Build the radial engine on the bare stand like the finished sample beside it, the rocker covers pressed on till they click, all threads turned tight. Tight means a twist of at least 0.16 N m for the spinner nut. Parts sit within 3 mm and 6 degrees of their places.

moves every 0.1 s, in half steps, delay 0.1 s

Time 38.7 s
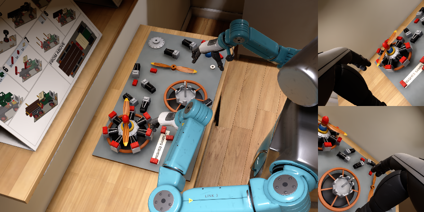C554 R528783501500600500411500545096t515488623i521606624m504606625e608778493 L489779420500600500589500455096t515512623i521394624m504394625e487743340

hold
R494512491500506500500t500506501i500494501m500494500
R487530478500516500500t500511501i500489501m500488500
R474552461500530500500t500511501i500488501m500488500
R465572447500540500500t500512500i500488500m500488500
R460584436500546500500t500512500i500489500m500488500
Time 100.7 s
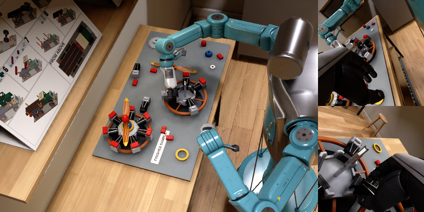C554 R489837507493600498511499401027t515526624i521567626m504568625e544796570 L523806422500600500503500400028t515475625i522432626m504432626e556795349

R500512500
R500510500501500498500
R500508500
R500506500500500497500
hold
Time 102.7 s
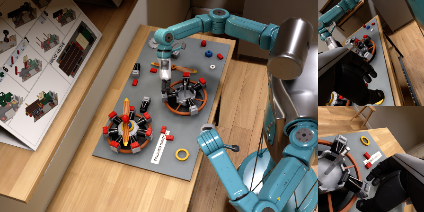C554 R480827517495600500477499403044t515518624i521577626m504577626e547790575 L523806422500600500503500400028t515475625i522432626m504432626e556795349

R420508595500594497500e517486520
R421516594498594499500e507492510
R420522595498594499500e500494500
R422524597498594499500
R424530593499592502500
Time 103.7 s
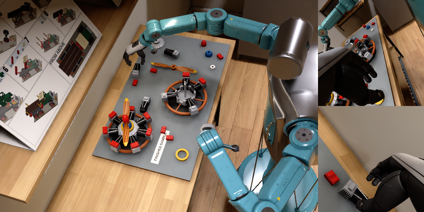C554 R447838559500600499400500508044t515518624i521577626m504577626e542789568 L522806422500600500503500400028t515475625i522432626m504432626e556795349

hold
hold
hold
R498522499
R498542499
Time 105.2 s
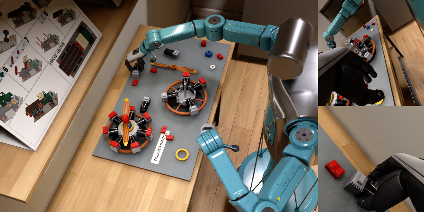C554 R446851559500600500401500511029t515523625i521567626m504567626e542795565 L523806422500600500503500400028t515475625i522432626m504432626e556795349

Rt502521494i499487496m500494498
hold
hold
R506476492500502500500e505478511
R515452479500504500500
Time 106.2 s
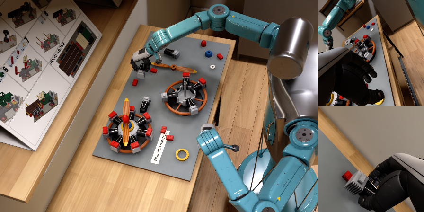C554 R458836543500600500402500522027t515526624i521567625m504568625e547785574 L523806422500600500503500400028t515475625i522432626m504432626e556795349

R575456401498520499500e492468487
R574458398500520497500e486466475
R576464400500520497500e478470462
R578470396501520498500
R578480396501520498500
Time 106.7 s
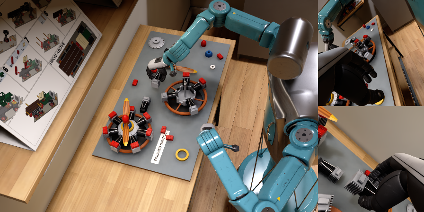C554 R476826520499600500407499538027t515526624i521567625m504568625e544778569 L523805422500600500503500400028t515475625i522432626m504432626e556795349

R576496397500520497500
R572516402500518497500e467500424
R554540430500514497500e475512442
R529552464500508500500e486520468
R508540489e494520488
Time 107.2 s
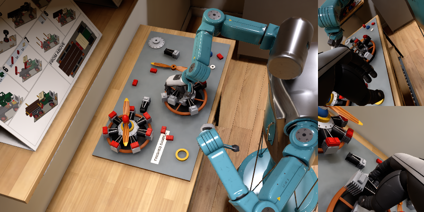C554 R495829495500600501415500553027t515526624i521567625m504568625e536779552 L523806421500600500503500400028t515475625i522432626m504432626e556795349

R501516498
hold
hold
R500500500
R500502500497500500500
R500506500492498504500
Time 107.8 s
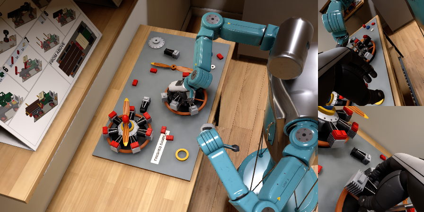C554 R496833494500600500416500554027t515526624i521567625m504568625e536780551 L523805422500600500503500400028t515475625i522432626m504432626e556795349

R500508500492498507500
R500510500495498504500
R500510500
R500512500499500502500
R500512500498500503500
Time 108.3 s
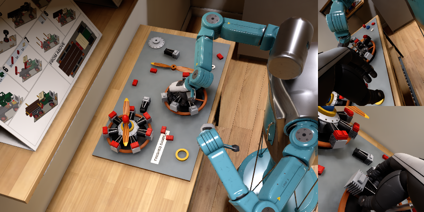C554 R495835494497600496415500553027t515526624i521567625m504568625e536782554 L523806422500600500503500400028t515475625i522432626m504432626e556795349

R500512500496500502500
R500512500496500502500
R500512500
R500512500
R500512500
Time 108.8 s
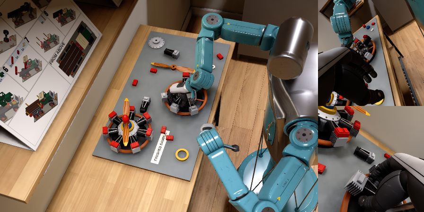C554 R495838494495600494415499553027t515526624i521567625m504568625e536785555 L523806422500600500503500400028t515475625i522432626m504432626e556795349

R500512500501500498500
R498508499
R498504499501500498500
R500500500
hold
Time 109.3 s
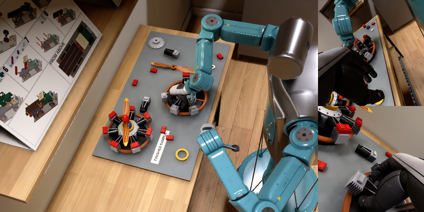C554 R495840494496600494415500553027t515526624i521567625m504568625e536785555 L523806422500600500503500400028t515475625i522432626m504432626e556795349

hold
R500498500t501514497i500490498m500496499
Rt500504499i500497499m500499499
R500498500t500499500i500501500m500501500
Rt500499500i500501500m500501500
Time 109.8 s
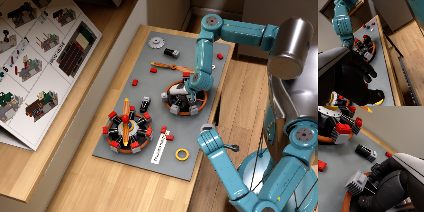C554 R495840494496600494415500553028t515525624i521568626m503568625e536785555 L523806422500600500503500400028t515475625i522432626m504432626e556795349

R500498500t500498500i500502500m500502500
R500494500t500498500i500502500m500503500
R500488500t500497500i500504500m500504500
R500480500t500498500m500502500
R500462500t501495500i500506500m500504500
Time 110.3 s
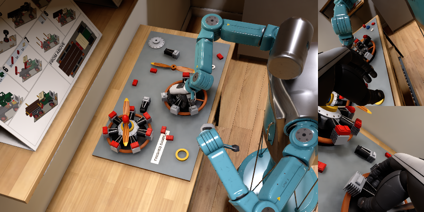C554 R495839494496600494415500553034t514522624i521571626m503572625e536785555 L523806422500600500503500400028t515475625i522432626m504432626e556795349

R492446501503498500500e503466502
R454448509503490500500m501503500e503466500
R415464517504482498500e503478502
R389492526502478497500e498500496
R382514525504476498500e493514485
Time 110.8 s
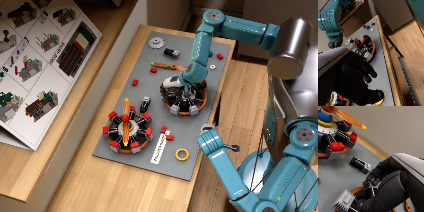C554 R487828496498600496412500547044t515517624i521577626m504576625e537778555 L523806422500600500503500400028t515475625i522432626m504432626e556795349

R385536525504476498500e489524475
R392546525506478499500
R420552518504484501500
R453548510502490501500
R480532503
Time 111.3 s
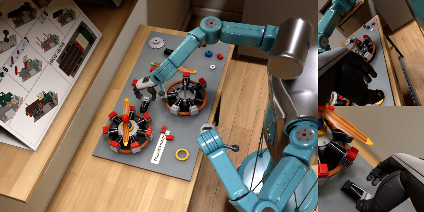C554 R458837503501600500404501529044t515517624i521577626m504576625e534786547 L522806422500600500503500400028t515475625i522432626m504432626e556795349

hold
hold
hold
hold
R499522502
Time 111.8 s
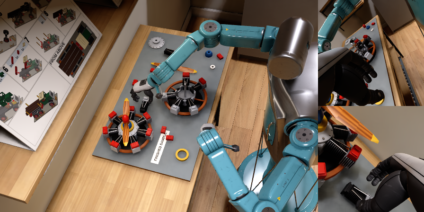C554 R457840503500600500404501528044t515517624i521577626m504576625e534787547 L523806422500600500503500400028t515475625i522432626m504432626e556795349

R500540500500500503500
R500548500
R500538500t500503500i500496500m500497500
R500528500t500506500i500494500m500495500
R500516500i500494500
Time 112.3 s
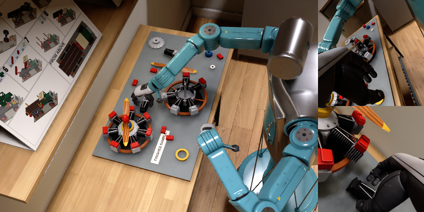C554 R457849503499600500404499528041t515518624i521575626m504575625e534792547 L523806422500600500503500400028t515475625i522432626m504432626e556795349

R500508500t500504500i500494500m500495500
Rt500504500i500494500m500495500
Ri500494500m500495500
Rt500499500i500498499m500495500
Rt500504500i500496499m500499500
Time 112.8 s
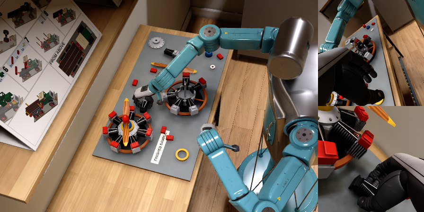C554 R457850503499600500404499528029t515523625i521567626m504568625e534792547 L523806422500600500503500400028t515475625i522432626m504432626e556795349

Rt501512498i500492498m500498499
Rt501520495i500488497m500497498
Rt502521494i499487496m500495498
Rt502521494i499485496m500493498
R500488500
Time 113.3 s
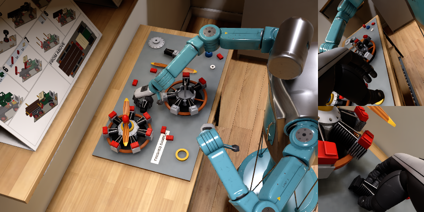C554 R457850503499600500404499528027t515525624i521566626m504567625e534792547 L523806422500600500503500400028t515475625i522432626m504432626e556795349

R502466501500498500500e500476507
R514446515500486500500e509464539
R533434539500464500500
R547436564498446499500
R554446582500436497500
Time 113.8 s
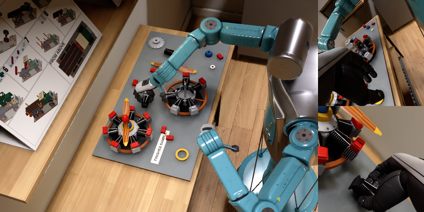C554 R461839508499600500401499511027t515525624i521566626m504567625e539785562 L523806422500600500503500400028t515475625i522432626m504432626e556795349

R564458572501432498500
R582468547500428500500
R596474521498426499500e566492576
R604482500500428497500
R590498492501440498500
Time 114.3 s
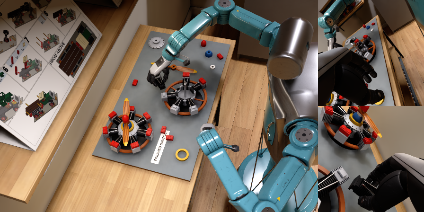C554 R479830521499600500410499456027t515525624i521566626m504567625e553784582 L523805422500600500503500400028t515475625i522432626m504432626e556795349

R561518498500458500500
R529522504498476499500
R510514503
hold
hold
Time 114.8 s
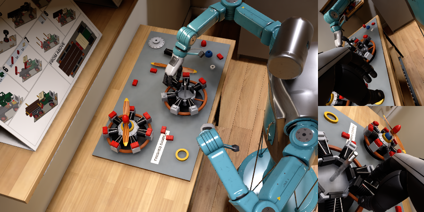C554 R493832520500600500429499429027t515525624i521566626m504567625e561786589 L523806422500600500503500400028t515475625i522432626m504432626e556795349

hold
hold
R502504501502500501500
R502508501502500504500
R502510501
R502510501
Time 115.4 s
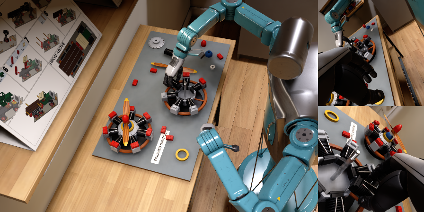C554 R493834521498600500429499429027t515525624i521566626m504567625e561786589 L523806422500600500503500400028t515475625i522432626m504432626e556795349

R500512500502500501500
R500512500502500504500
R501512498502500504500
R500512500503500502500
R500512500
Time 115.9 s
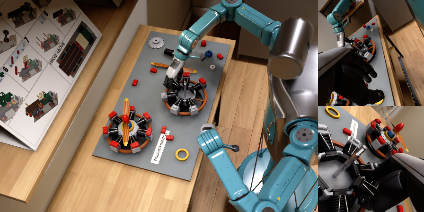C554 R493837521496600502429499429027t515525624i521566626m504567625e561788589 L523806422500600500503500400028t515475625i522432626m504432626e556795349

R500512500
R500512500
R499512502498500499500
R499510502
R500506500498500499500
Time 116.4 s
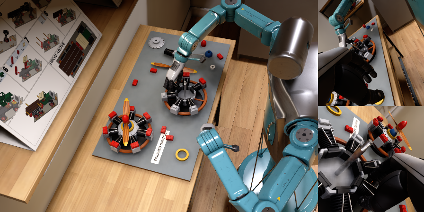C554 R493840521496600502429499429027t515525624i521566626m504567625e561789589 L523806422500600500503500400028t515475625i522432626m504432626e556795349

hold
R502500501
hold
Rt502518495i500487496
R500500500t501508498i500494498m500497499
R500498500t500499500i499500500m500501500
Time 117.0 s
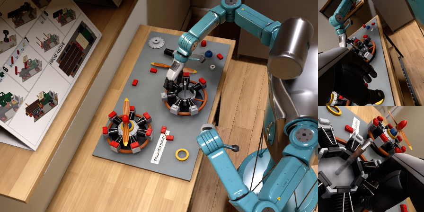C554 R493840521497600501429499429027t516525624i521566626m504567625e561789589 L523806422500600500503500400028t515475625i522432626m504432626e556795349

Ri500501500
Rt500499500i500502500m500502500
R500498500t500498500i500502500m500502500
R500496500t500496500i500503500m500504500
R500490500t499496500i500506500m500504500
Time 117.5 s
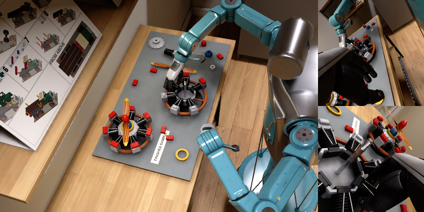C554 R493840521497600501429499429032t516522624i521569626m504569626e561789589 L523806422500600500503500400028t515475625i522432626m504432626e556795349

R500484500t500501500i500502500m500501500
R500468500t500497500i500505500m500504500
R500452503m500504500
R498448533500496500500
R496456576498492499500e532486524
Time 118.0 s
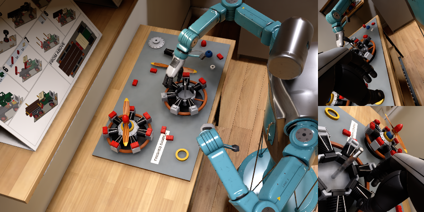C554 R493833521497600501429499429042t515519625i521575626m504575626e561787589 L523806422500600500503500400028t515475625i522432626m504432626e556795349

R496474606500488497500e543492529
R495492618500486497500e543502526
R494506620500486497500e533508519
R494516620500486497500
R494520620501486498500
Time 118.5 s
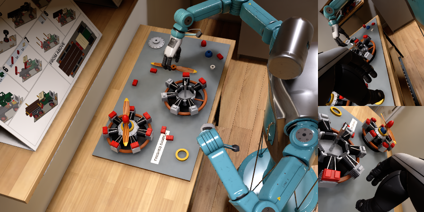C554 R492828550498600500438499422044t515517624i521576626m504576626e572786596 L523806422500600500503500400028t515475625i522432626m504432626e556795349

R494524620501486498500
R495526618501486498500
R496532614501486498500
R497538589501490498500
R497542558501494498500
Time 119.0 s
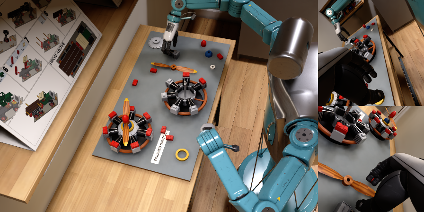C554 R491835580500600499448499415044t515517624i521576626m504576626e569790594 L523806422500600500503500400028t515475625i522432626m504432626e556795349

R497530528503496500500
R499514512
hold
hold
hold
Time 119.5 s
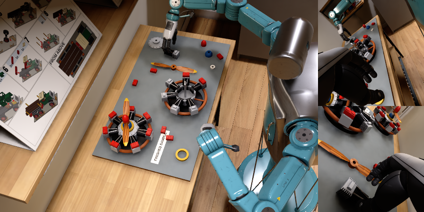C554 R490840586500600500450500413044t515517624i521576626m504576626e568792593 L523805422500600500503500400028t515475625i522432626m504432626e556795349

R498520499e498500499
R497540498e500508497
R498544499e497514498
R500540500t500504500i500495500m500496500e500516497
R500528500t500506500i500492500m500494500e500510497
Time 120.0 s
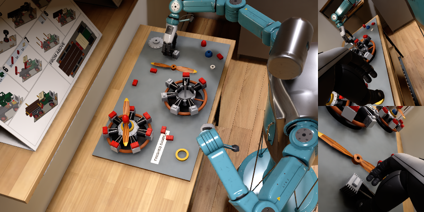C554 R490848585500600500450500413043t515518624i521575626m504576626e567794593 L522806422500600500503500400028t515475625i522432626m504432626e556795349

R500516500t500506500
Rt500505500i500492500m500494500
R500502500t500504500i500492500m500494500
Rt500499500i500497499m500494500
Rm500494500
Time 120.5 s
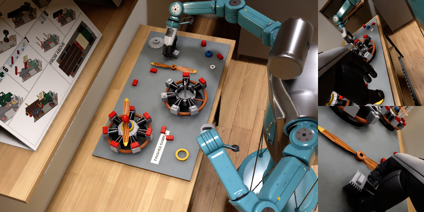C554 R490850585500600500450500413029t515522625i521566626m504567626e567795593 L523806422500600500503500400028t515475625i522432626m504432626e556795349

Rt500509498i500492498m500498499
Rt501518496i500488497m500498498
Rt502524494i499485496m500496497
Rm500494497
Ri499485495
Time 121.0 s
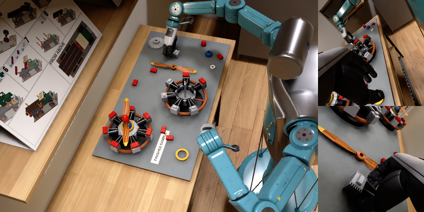C554 R490850586500600500450500413027t515524624i521565626m504566625e567795593 L523806422500600500503500400028t515475625i522432626m504432626e556795349

R501486496
R503462492
R514440473499498502500
R534432440499496502500
R551434416500496500500
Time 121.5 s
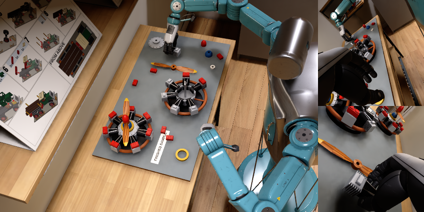C554 R493840579500600500451500413027t515523624i521564626m504566625e573791596 L523806422500600500503500400028t515475625i522432626m504432626e556795349

R565444408498494499500
R571452406498494499500
R574458406498494499500
R569462399498494499500e532484511
R558468394498492499500e512484504
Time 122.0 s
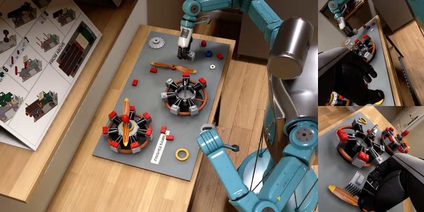C554 R511827555500600500456500410027t515523624i521564626m504566625e585787601 L523805422500600500503500400028t515475625i522432626m504432626e556795349

R542472385498492499500
R527478378498494499500
R515482375498494499500
R508490374498492499500
R507504376498492499500e422490461
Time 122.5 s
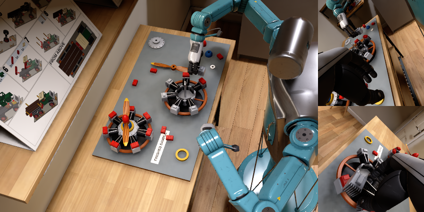C554 R518822523500600500461500408027t515523624i521564626m504566625e574785597 L523806422500600500503500400028t515475625i522432626m504432626e556794349

R513522381500494500500
R516538407499496502500
R513552448
R507548480
hold
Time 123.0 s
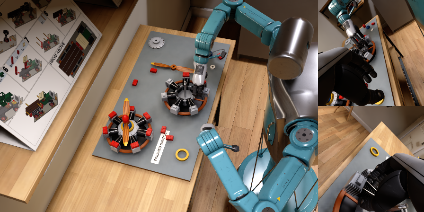C554 R521831503500600500465500407027t515523624i521564626m504566625e562786590 L523806422500600500503500400028t515475625i522432626m504432626e556795349

R500506500
R500500500
hold
R500500500500498497500
R499502502499498492500
R496506502498498486500
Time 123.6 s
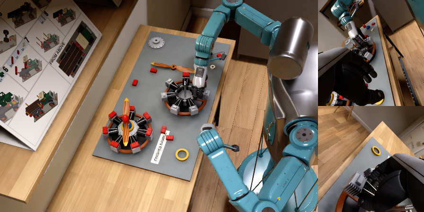C554 R521832503501600500465500406027t515523624i521564626m504566625e562787589 L523806422500600500503500400028t515475625i522432626m504432626e556795349

R497510500498498489500
R499512502
R500512500500500497500
R499512502500502497500
R500512500499500494500
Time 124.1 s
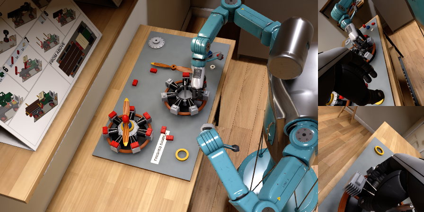C554 R521835503508600498466501406027t515523624i521564626m504566625e560789588 L523806422500600500503500400028t515475625i522432626m504432626e556795349

R500512500t504522494m500495499
R500512500500500497500
R500512500
R500512500
R502512501500500503500
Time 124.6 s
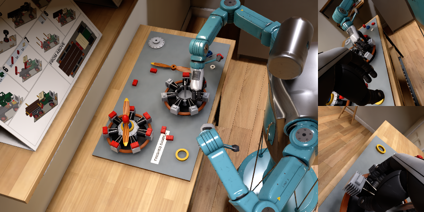C554 R521838503511599498466502406027t515524624i521565626m504566625e560791588 L523806422500600500503500400028t515475625i522432626m504432626e556795349

R502510501
hold
hold
R500500500t503520495i499486496
Rt502509498i500494498m500498499
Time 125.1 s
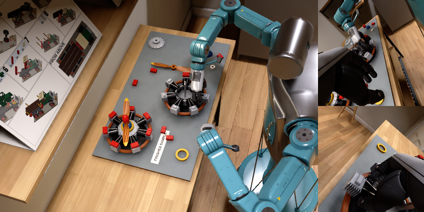C554 R521840503509600498466501406027t515524624i521565626m504566625e561791588 L523806422500600500503500400028t515475625i522432626m504432626e556795349

Rt500499500i500501500m500501500
R500498500t500499500
Rt500498500i500501500m500502500
R500496500t500498500i500502500m500502500
R500488500t500497500i500504500m500504500
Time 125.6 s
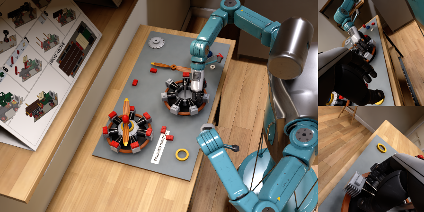C554 R521839503509600498466502406032t515521625i521567626m504568625e560791588 L523806422500600500503500400028t515475625i522432626m504432626e556795349

R498478499t500498500i500505500m500504500
R495462496t500494500i500509500m500508500e494478495
R485448489t500497500m500506500e485470489
R454448464500496503500t501499500i500504499
R422460438501494506500
